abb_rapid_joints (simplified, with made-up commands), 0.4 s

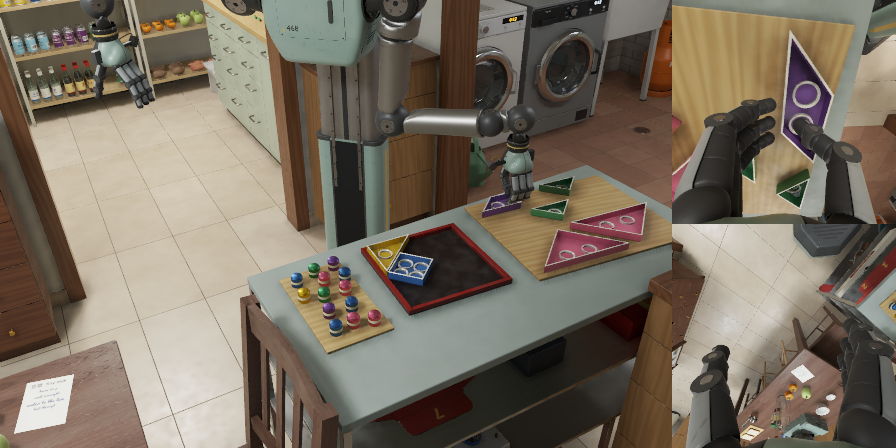R joints -29 135 26 108 -66 33 46, 490 -378 1253, 0 0 -100, 0 100 0, 126, tips 0 -75 145, 23 74 147, 0 74 147, -23 74 147. L joints -2 -11 89 112 9 -102 -55, 51 557 884, -1 -1 -100, -73 -68 1, 20, tips 0 20 145, 23 -18 146, 0 -18 147, -23 -18 146. Torso joints 907. Base. Camera 1673 758 1817, -76 -36 -54, -39 92 -6
T_ROB_R: MoveAbsJ [-28.7,134.8,25.9,107.8,-66.1,32.7,46.3], v10, fine, tool0;
T_ROB_R: g_MoveTo 126.1;
T_ROB_R: Set_thumb [0.0,-75.3,145.1];
T_ROB_R: Set_index [23.0,73.6,146.7];
T_ROB_R: Set_middle [0.0,73.6,146.7];
T_ROB_R: Set_ring [-23.0,73.6,146.7];
T_ROB_L: MoveAbsJ [-2.3,-10.8,89.2,112.3,9.1,-102.0,-55.2], v10, fine, tool0;
T_ROB_L: g_MoveTo 20.0;
T_ROB_L: Set_thumb [0.0,19.9,145.0];
T_ROB_L: Set_index [23.0,-17.8,146.4];
T_ROB_L: Set_middle [0.0,-17.8,147.0];
T_ROB_L: Set_ring [-23.0,-17.6,146.2];
Set_torso [906.9];
Set_base [0.0,0.0,0.0];

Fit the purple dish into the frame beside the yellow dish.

T_ROB_L: MoveAbsJ [-1.9,-10.7,89.2,109.0,9.0,-98.8,-55.3], v60, fine, tool0;
T_ROB_L: g_MoveTo 9.4;
T_ROB_L: Set_thumb [0.0,14.7,145.0];
T_ROB_L: Set_index [23.0,-12.8,146.4];
T_ROB_L: Set_middle [0.0,-11.6,146.4];
T_ROB_L: Set_ring [-23.0,-13.6,146.2];
Set_base [0.0,-0.1,0.0];
